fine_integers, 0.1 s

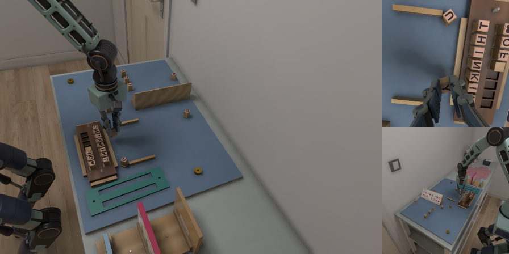R 451 -117 80, 0 -1 -100, -93 -37 0, 17. Base. Camera 351 -778 781, 37 59 -72, 90 -42 11
45134,-11672,7992,25939,-17629,41,1678,0,0,0

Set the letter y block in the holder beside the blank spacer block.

44050,-11860,9292,28325,-13480,-140,1100,0,-12,0
